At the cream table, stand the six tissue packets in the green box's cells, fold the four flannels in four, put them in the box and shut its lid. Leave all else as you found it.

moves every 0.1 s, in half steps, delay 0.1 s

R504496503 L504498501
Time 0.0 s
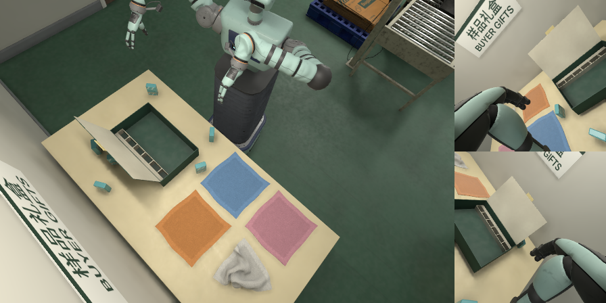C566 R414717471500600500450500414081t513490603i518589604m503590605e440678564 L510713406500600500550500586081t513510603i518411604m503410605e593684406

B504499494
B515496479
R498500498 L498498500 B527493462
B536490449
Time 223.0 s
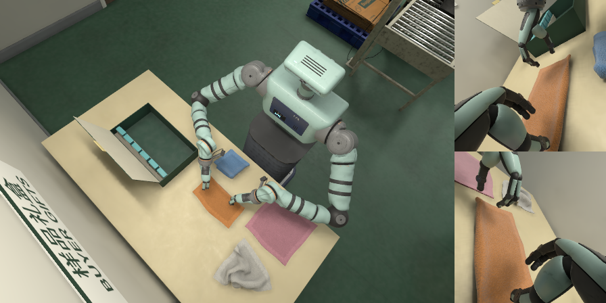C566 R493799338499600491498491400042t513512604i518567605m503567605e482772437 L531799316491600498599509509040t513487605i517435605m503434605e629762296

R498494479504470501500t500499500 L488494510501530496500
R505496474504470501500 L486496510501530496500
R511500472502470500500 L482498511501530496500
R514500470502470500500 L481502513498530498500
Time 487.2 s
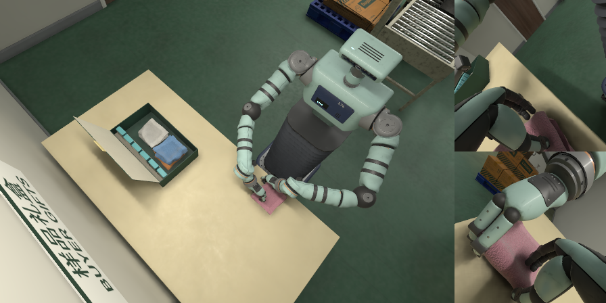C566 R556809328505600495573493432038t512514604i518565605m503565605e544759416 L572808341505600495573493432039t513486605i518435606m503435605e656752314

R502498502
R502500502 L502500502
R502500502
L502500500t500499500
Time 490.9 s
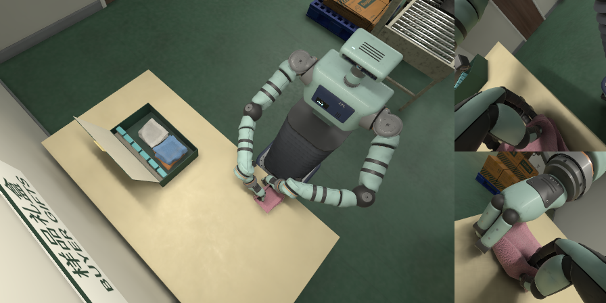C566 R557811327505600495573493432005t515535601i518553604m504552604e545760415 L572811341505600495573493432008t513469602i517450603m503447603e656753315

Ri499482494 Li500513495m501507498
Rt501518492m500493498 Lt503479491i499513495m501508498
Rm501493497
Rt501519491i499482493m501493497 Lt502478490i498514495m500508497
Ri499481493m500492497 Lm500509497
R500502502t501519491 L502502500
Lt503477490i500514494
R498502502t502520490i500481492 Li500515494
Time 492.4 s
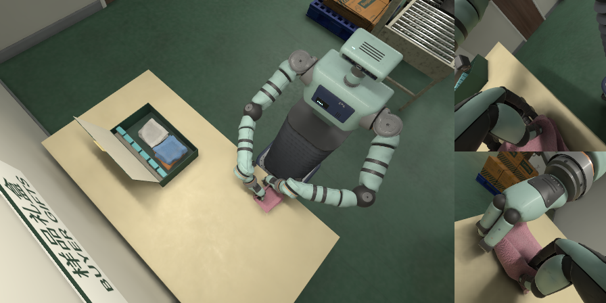C566 R557811328505600495573492432004t514534602i514552605m503549605e545760415 L572810341505600495573493432006t513468603i518451604m503449605e656753315

R500486500 L502490500
R502482500 L502484500
R504476499 L502478502
R506470499502500502500 L504472501502500500500
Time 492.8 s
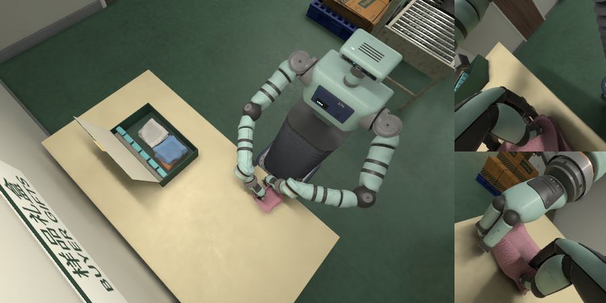C566 R557809327505600495573493432003t514534602i514552605m503549605e544759415 L572809340505600495573493432005t514468603i519452604m503450605e656752314

R509466498503500505500 L506466499504500503500
R511462496503500505500 L506462499503500505500
R511458494505500505500 L505460497503500505500
R509456494505502505500 L505458497505500505500
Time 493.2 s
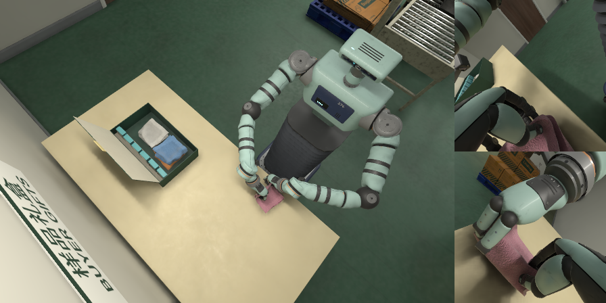C566 R558802326503600497573496432003t514534602i514552605m503549604e543755414 L572802340503600497573496432005t514468603i519452604m503450605e658749312

R509452494504500503500 L507454497
R509450496502500502500 L507450495
R509448496 L507446495502500500500
R509444496 L509446496
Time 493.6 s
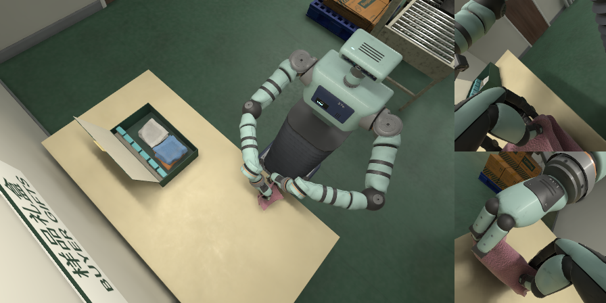C566 R560792324500600500573500432003t514534602i514552605m503548604e542749411 L573792338501600499573499432005t514468603i519451604m503450605e660745310

R509444496 L509446498500500500500
R509448496 L507446497
R509456496 L507456497
R507468497 L506468499
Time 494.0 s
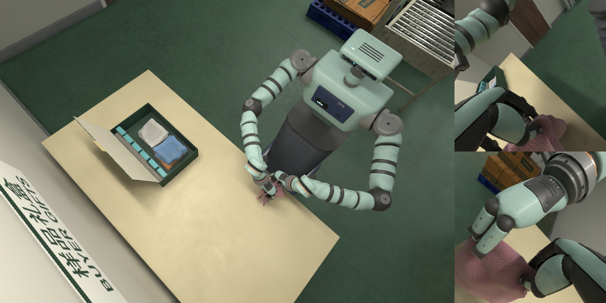C566 R562781323499600500573501432003t513534602i514552605m503548604e542743409 L575781337500600500573500432005t514468603i519451604m503450605e662738309

R504482501 L502482500
hold
hold
hold
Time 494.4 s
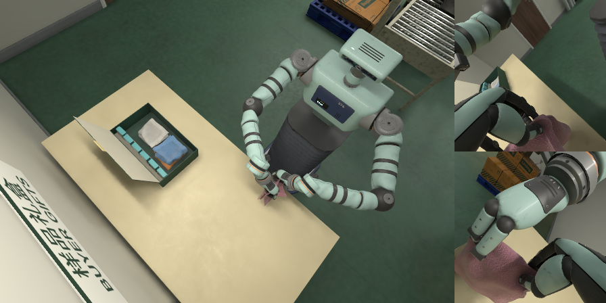C566 R563777322500600500573500432003t513534602i514552605m503548604e542741408 L576777336501600500573500432005t514468603i519451604m503450605e663736308

hold
hold
R499498504
hold
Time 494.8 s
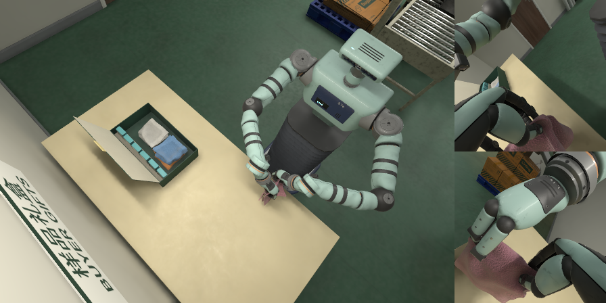C566 R562777322500600500573500432003t513534602i514552605m503548604e542741408 L576777336501600500573500432005t514468603i519451604m503450605e663736308

hold
L501498504
hold
hold
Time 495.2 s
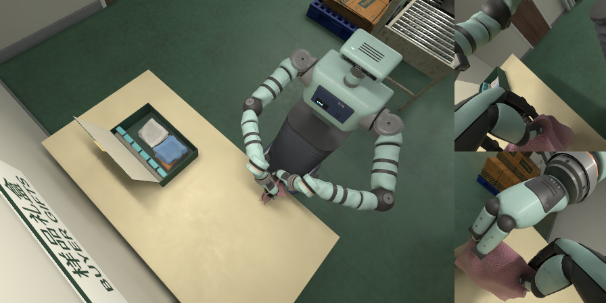C566 R562777322500600500573500432003t513534602i514551605m503548604e542741409 L576777336501600500573500432005t514468603i519451604m503450605e663736308

hold
hold
hold
hold
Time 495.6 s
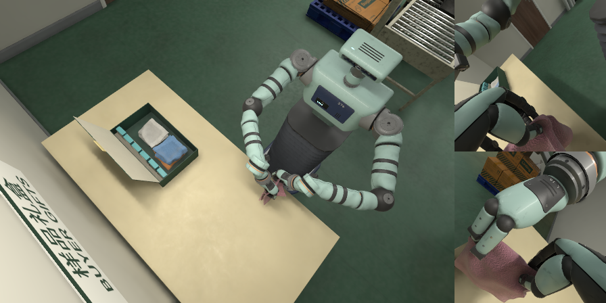C566 R562777322500600500573500432003t513534602i514551605m503548604e542741409 L576777336501600500573500432005t514468603i519451604m503450605e663736308

hold
hold
hold
hold
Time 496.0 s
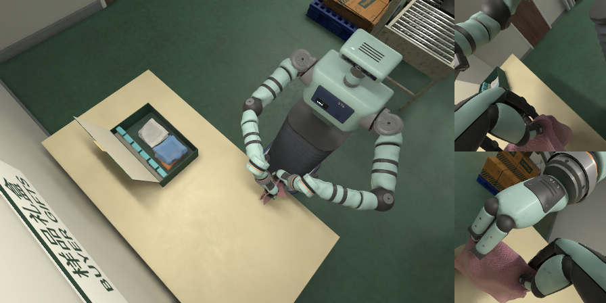C566 R562777322500600500573500432003t513534602i514551605m503548604e542741409 L576777336501600500573500432005t514468603i519451604m503450605e663736308

hold
hold
hold
R499482504 L499484504
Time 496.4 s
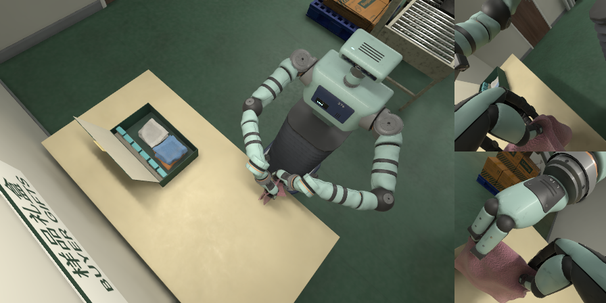C566 R562777322500600500573500432003t513534602i514551605m503548604e542741409 L576777336501600500573500432005t514468603i519451604m503450605e663736308

R499468506 L499468504
R497452506 L497452506
R497442507 L495440507
R497440507 L497440507
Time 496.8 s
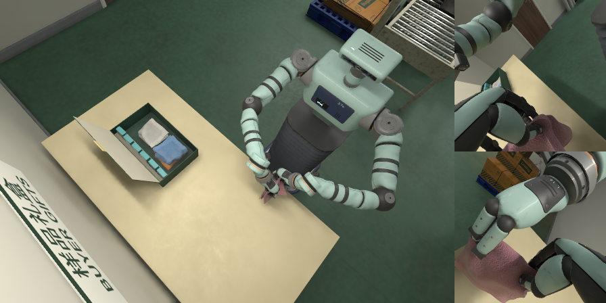C566 R562771323500600500573500432003t513534602i514551605m503548604e541738409 L575771337501600500573500432005t514468603i519451604m503450605e662733308

R497442507 L497444507
R497454506 L497454506
R497468506 L497468506
R499482504 L499482504
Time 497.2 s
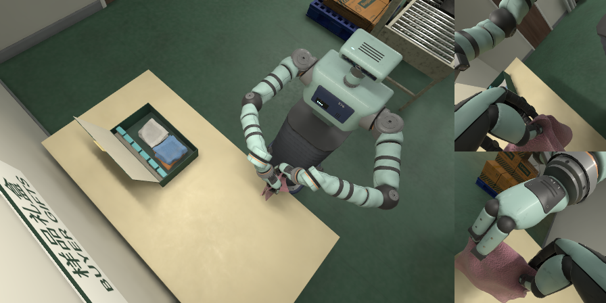C566 R561760324500600500573500432003t513534602i514552605m503548604e540732408 L574760338501600500573500432005t514468603i519451604m503450605e660726308

hold
R502496502
hold
hold
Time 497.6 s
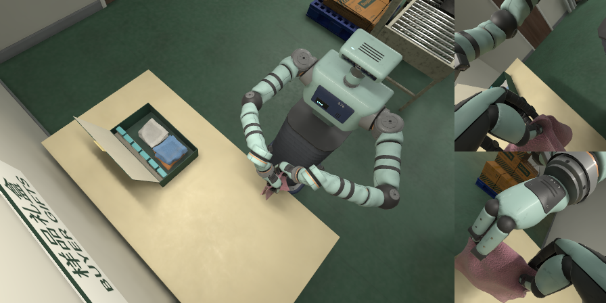C566 R561757324500600500573500432003t513534602i514552605m503548604e540730408 L574758338501600500573500432005t514468603i519451604m503450605e660725308

B500499500
B502494500
B504487500
B507480500
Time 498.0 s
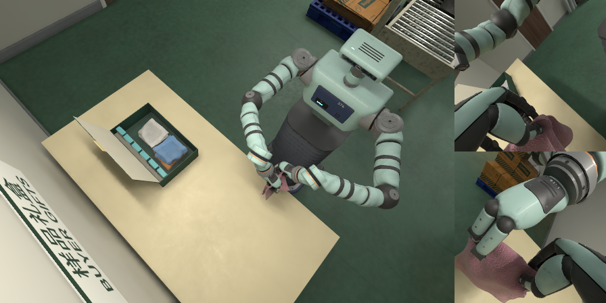C566 R559757324499600500573501432003t513534602i514552605m503548604e537730410 L572758339500600500573500432005t514468603i519451604m503450605e657725309

B509473500
B511466501
B513460501
B515455500
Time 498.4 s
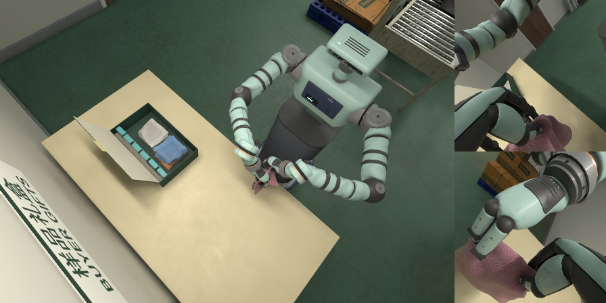C566 R547758330500600500573500432003t513534602i514552605m503548604e528731414 L560758344501600500574500432005t514468603i519451604m503450605e647725314

B516450500
B518446501
B519442501
B520439500
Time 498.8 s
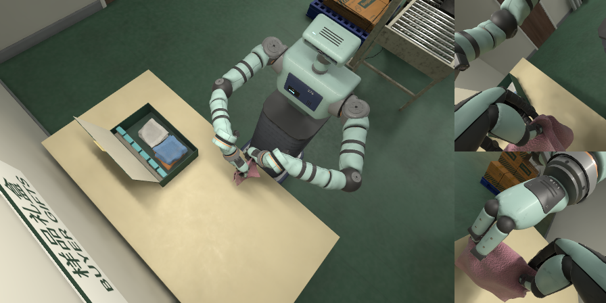C566 R526757340499600500573500432003t513534602i514552605m503548604e507730423 L539758354500600500574500432005t514468603i519451604m503450605e627725323

B521436500
B522434501
B522433501
B522433500
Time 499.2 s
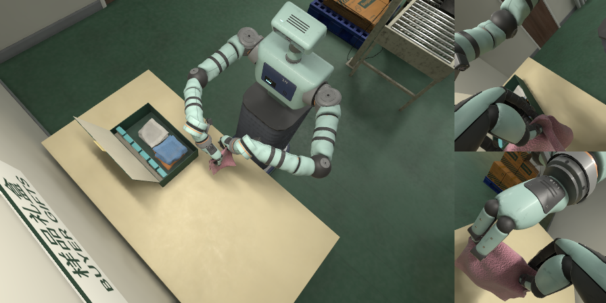C566 R498758352500600500574500432003t513534602i514552605m503548604e480730435 L511758367501600500574500432005t514468603i519451604m503450605e601725335

B521434500
B521435501
B521436501
B520439501
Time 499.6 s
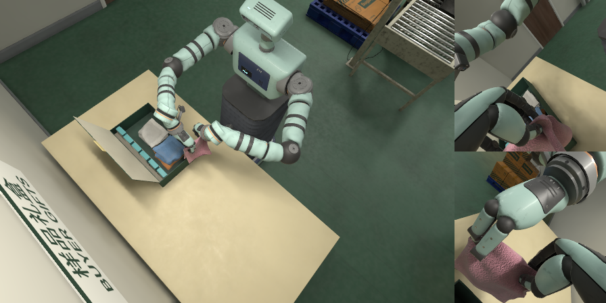C566 R470757365500600500574500432003t513534602i514552605m503548604e452730448 L483758380501600500574500433005t514468603i519451604m503450605e573725348

B519443500
B517447500
B516451501
B514456501
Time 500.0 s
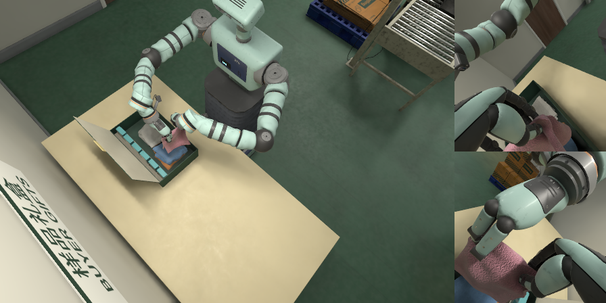C566 R446758376500600500574500432003t513534602i514552605m503548604e427730459 L459758391501600500574499433005t514468603i519451604m503450605e548725360

B512462500
B511468500
B509475500
B506482500
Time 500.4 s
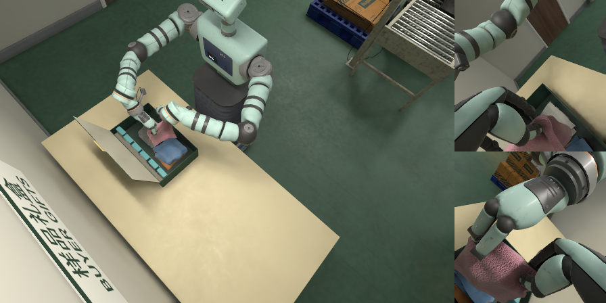C566 R431757383500600500574500433003t514534602i514552605m503548604e411730467 L444758398501600500574499433005t514468603i519451604m503450605e532725367

B504488500
hold
hold
hold
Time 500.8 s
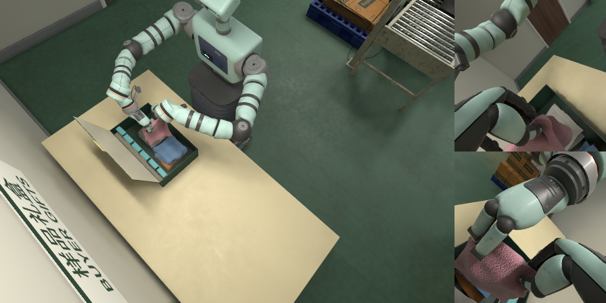C566 R427758385500600500574500433003t514534602i514552605m503548604e405730469 L440758399501600500574499433005t514468603i519451604m503450605e526725370

hold
hold
hold
hold
